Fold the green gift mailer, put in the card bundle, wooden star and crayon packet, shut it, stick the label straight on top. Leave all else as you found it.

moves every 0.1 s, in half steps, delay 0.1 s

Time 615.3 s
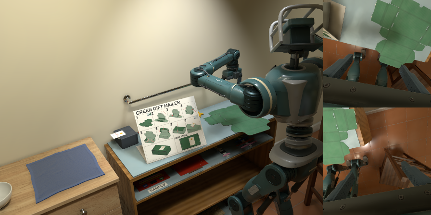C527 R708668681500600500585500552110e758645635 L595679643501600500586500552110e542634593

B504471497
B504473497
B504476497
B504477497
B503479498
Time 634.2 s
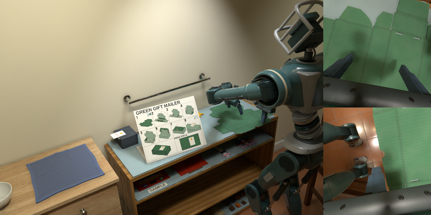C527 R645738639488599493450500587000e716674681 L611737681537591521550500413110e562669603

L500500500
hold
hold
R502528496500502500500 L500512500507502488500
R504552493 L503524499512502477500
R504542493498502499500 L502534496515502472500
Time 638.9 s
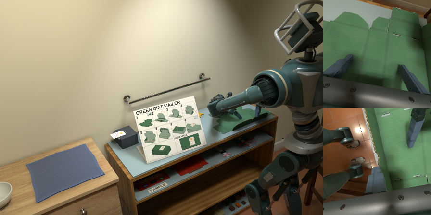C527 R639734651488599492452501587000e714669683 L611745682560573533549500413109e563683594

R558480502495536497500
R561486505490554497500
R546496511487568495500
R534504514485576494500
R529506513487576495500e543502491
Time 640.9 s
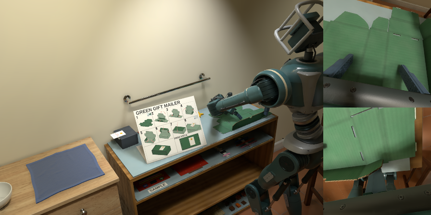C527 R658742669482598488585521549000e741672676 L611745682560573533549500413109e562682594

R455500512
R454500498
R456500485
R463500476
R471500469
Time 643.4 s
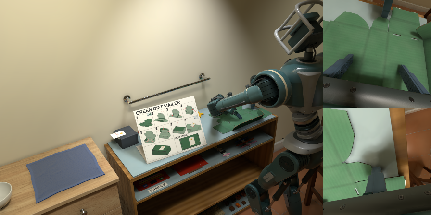C527 R647748702500600499587500550000e716673681 L611745682560573533549500413109e562682594

R486484492
R484474491e499484506
R479468489
R475468487
R469472481
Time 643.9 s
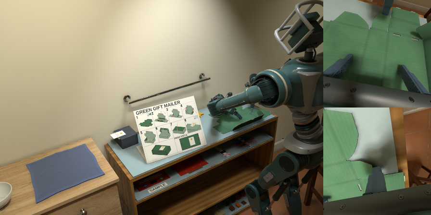C527 R646744701502600500587499550000e715671682 L611745682559573533549500413109e562682594

R464478478
R460486476
R457496475
R457508475
R464514478
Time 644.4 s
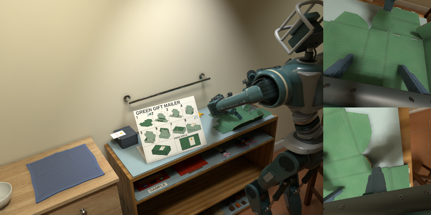C527 R639737697501600499587500550000e711669683 L611745682559573533549500413109e562682594

R469508481
R471510482
R472518485
R475524487
R481528490
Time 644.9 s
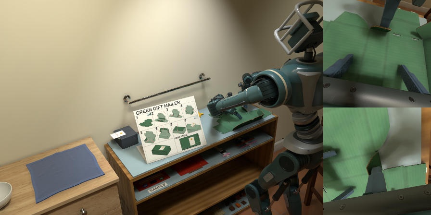C527 R631740692500600499587500550000e703672681 L611745682560573533549500413109e562682594

R488528493
R495518497
R500504500
R507484504
R515466510 L502508492498500504460
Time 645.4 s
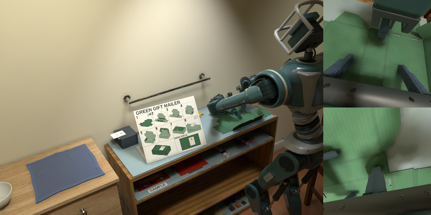C527 R628745691500600499587500550000e701674680 L611745682560573533549500413109e562682594

R525458518e527474517 L484480475495494502460
R532460522 L464448453490486501460
R536468522 L463434434479466500463
R539474521 L477444415469448499460
R526486514 L490460408464440499460
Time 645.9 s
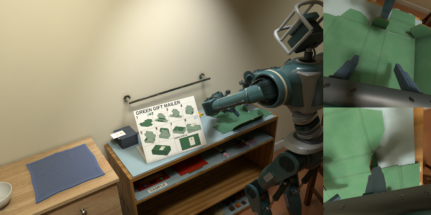C527 R634736695500600499587500550000e708669683 L605737673555576534559494420079e553676586

L494468410462438498460
L497476412462436498460e473462454
L500482416462436498460
L502488420462436500460
R494502494498500504500 L505498423460436499466
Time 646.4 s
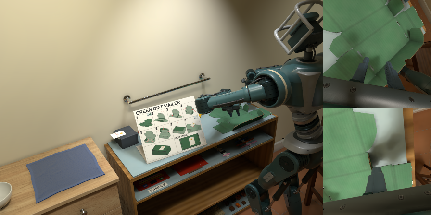C527 R638734697500600499587500550000e711668683 L603728648533589532593474475030e542665570

R468500467488500523500 L510508431462436498500
R439504436475500543500 L515518433462436498500
R425532421475500543500 L518524437462438498500
R424558425481500531500 L520526442464442499500e507514513
R449548452489500517500 L512516465478462499500e505508512
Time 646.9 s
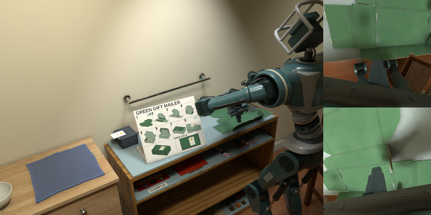C527 R625738684475596485583529548000e711677679 L606732631520597515590476537000e543668570

R480520482 L505506487491484500500
hold
hold
hold
hold
hold
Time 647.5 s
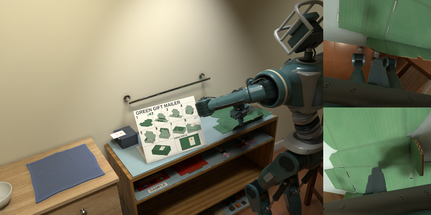C527 R621742680470594482581535546000e710679678 L607733627518598511584479549000e544669570

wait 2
R497516501 L498530499
R496530503502500501500e493504496 L493556501
R497530501 L478548511
R497518501 L466522525
R498510499 L462504536499500502500
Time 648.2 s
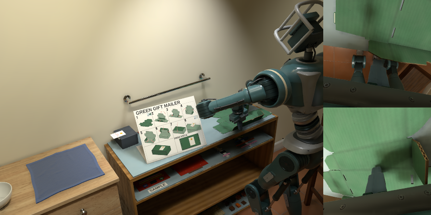C527 R620747680470594482581535547000e709680678 L604741629518598511584479549000e545671570

L468502539
L476502544
L486502547
L500500550
L511500547
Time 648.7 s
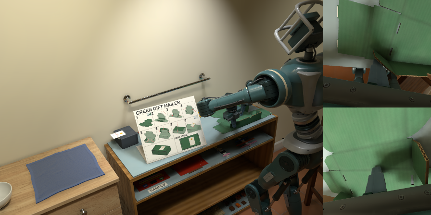C527 R620747680470594483581535547000e709680678 L599742638518598510585479549000e546671574

L522500539
L530500532
L538500523
L541500513e514504528
L538500500
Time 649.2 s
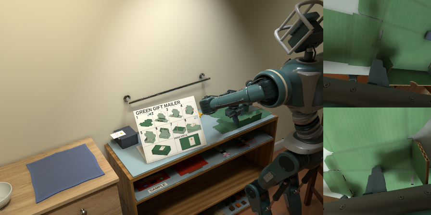C527 R620747680470594483581534547000e709680678 L605741647518598510585479549000e550673584

L530500496
L518502496
L503502499
L479502505
L456500506
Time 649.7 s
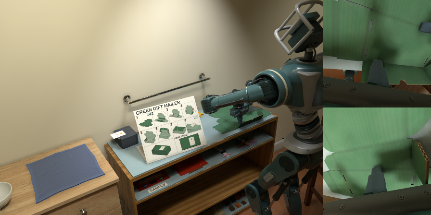C527 R620747680470594483581535547000e709680678 L611741647518598510585479549000e552674587

L444496495
L442494485
L427494492497500505500
L413496510494500511500
L408500539491500518500
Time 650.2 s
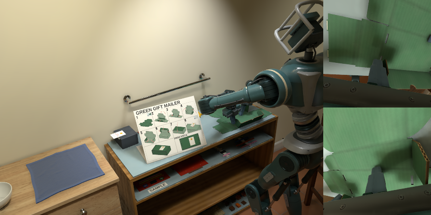C527 R620747680470594483581535547000e709680678 L595740646516598509585482549000e547670580

L412506562488500518500e515482553
L422518569488500518500
L433528562491500518500
L461536538493500512500
L489532517
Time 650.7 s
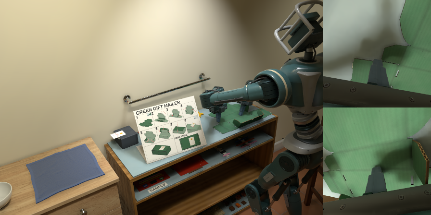C527 R620747680470594483581535547000e709680678 L576743660502600501586498550000e552668591

L510524507
L518510509
L515498510
R499510497 L510494507
L511484508
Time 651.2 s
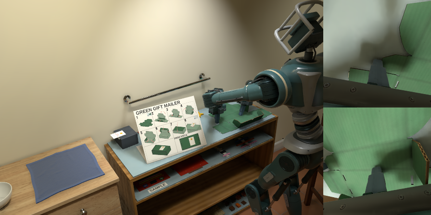C527 R620747680470594483581534547000e709680678 L576748662499600499586501551000e555670595

L513474509
L518468512
L522470514
L529472518
R499510497 L534478521
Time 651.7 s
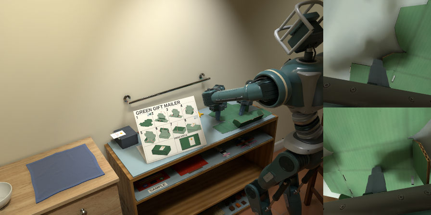C527 R620747681470594483581534547000e709680678 L578742663499600499586502550000e555668596

L540486524e512492520
L541496525
L540502524
L533502520
L529506518
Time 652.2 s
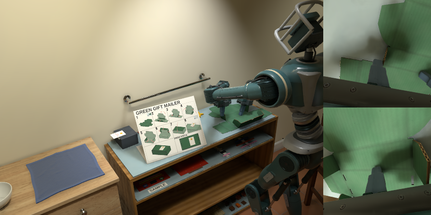C527 R620747681470594483581535547000e709680678 L586738668500600499587500550000e559666601

L529512518
L525520516
L522526514
L517528511
L511528508
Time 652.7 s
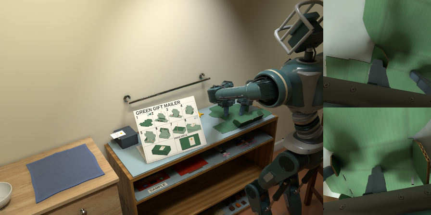C527 R620747681470594483581535547000e709680678 L594741672500600500586500550000e564669606

L506520506
L499506502
L491484495
R500502496500498500540 L484464491
R508460489500492500540 L475458487
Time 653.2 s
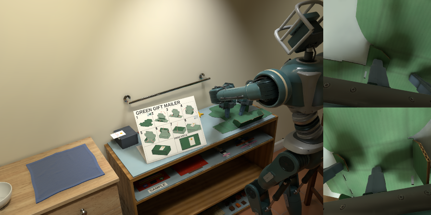C527 R620747680470594483581535547000e709680678 L594743673500600500586500550000e564669606

R522416480504480497540 L468462483e467472478
R541402474513448498540 L463468476
R556428469521418495540 L461472479498500499540
R557458474521412495540 L473480495482500491500
R549474481519420494540 L488482514467500482500
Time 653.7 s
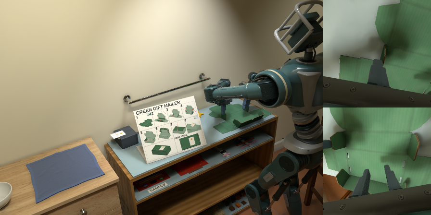C527 R627731675478596482561528574039e714672682 L586734668500600500587500550000e558665601

R545482488519422494540e509468512 L501484523462500477500
R544486499521414495540 L507492517476500485500
R544490510523404494540 L509498509
R540498524524398493535 L507500504
R529504531523408492500 L504500502500500500500
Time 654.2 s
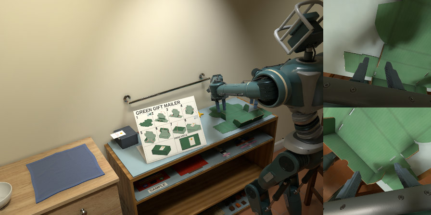C527 R640726673494599490491509599084e718665685 L586731672513597478587500550040e568664612

R515504524514442496500
R506502510505478498500
R502500501
hold
L500506500500500500494
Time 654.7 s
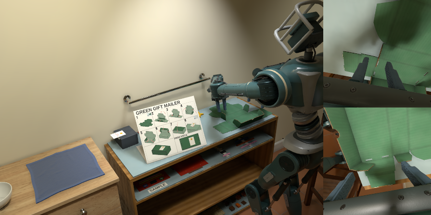C527 R644726677500600499450500586110e718662685 L587731672513597478587500550040e568664612

L507526499
L514546499500502500492
L514554496
L508546493500502500492
L504526493
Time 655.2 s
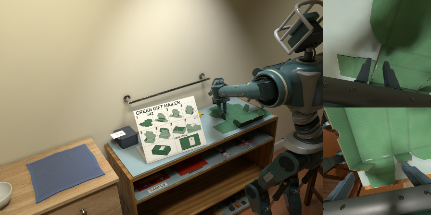C527 R644726677500600499450500586110e718662685 L589740672513596477587500549024e571669612

L501508498500500500492
L500500500
L500500500500500500495
hold
L500500500500500500497
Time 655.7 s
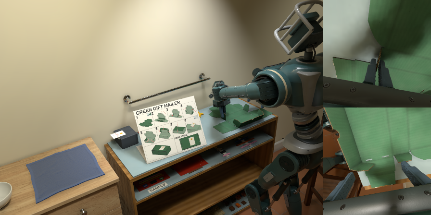C527 R644726677500600499450500587110e718662685 L589742671513596477587500549004e572669612

hold
hold
hold
L500500500504500502500
L503498499514500508500
L506496497526500514500e453488465
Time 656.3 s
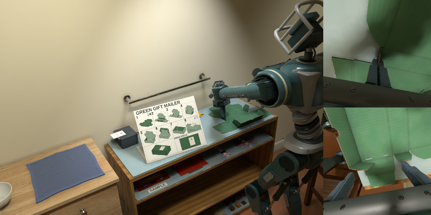C527 R644726677500600499450500587110e718662685 L589742671512597479587500549002e569669610

L508494493540500524500
L509494491548500528500
L509494487557500533500
L511496483565500535500
L513498480569502537500
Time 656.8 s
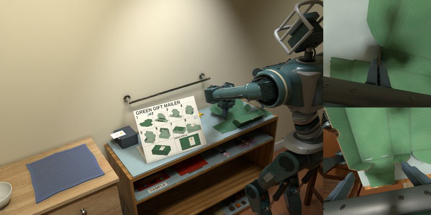C527 R644726677500600499450500587110e718662685 L591740669488597520587501549002e555667597

L515500481566502538500
L514502483557500533500
L511504488546500525500
L506504492530500516500
hold
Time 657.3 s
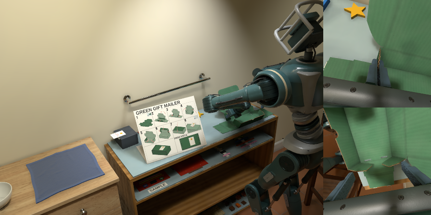C527 R644726677500600499450501587110e718662685 L593739665465570562587500549002e555676590

L500502500
hold
hold
R504518497500504500500
R509534496500506500500
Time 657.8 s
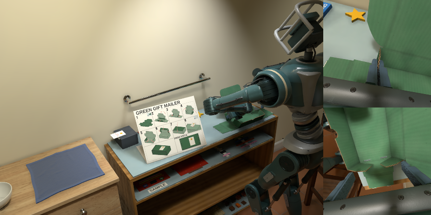C527 R644727677500600499451500587110e718663685 L594739664463566565587500549002e556677589

R508538498
R503528499500502500500
R500524500
R500520500
R501518498
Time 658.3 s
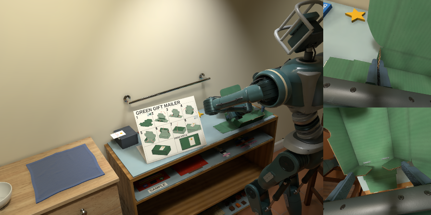C527 R645733677500600499453500588110e719666684 L594739664463566565587500549002e556677589

R501520498 L500502500503500499518
hold
R502520496500500500497
R503520495
R503520495498500499487
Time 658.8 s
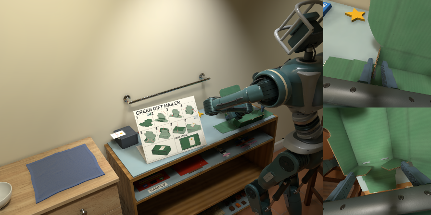C527 R644733677500600500452500588108e718666684 L594739664463565566587499549020e555678589

R504522493 L503492495
R503522490498500499482 L508482481498500499500e494488499
R504522488 L514458453492500494500e478474486
R504522488496500498481 L511442424482500488480e463464467
R504524488e498504499 L482452415464502474500e445440438
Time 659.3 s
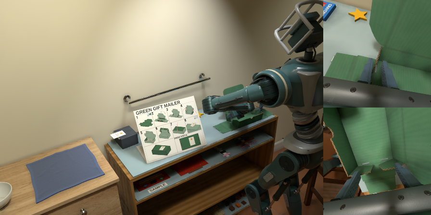C527 R644734677499600501453499588073e718666684 L596732655466571562587499549014e551673585

R503524490496500498483 L450476421449504464500e438422417
R503524490 L432498432441506457500e448420415
R500524491496500498488 L430516444441506454532
R501522489 L426544469443504454500
L431566490448502458500
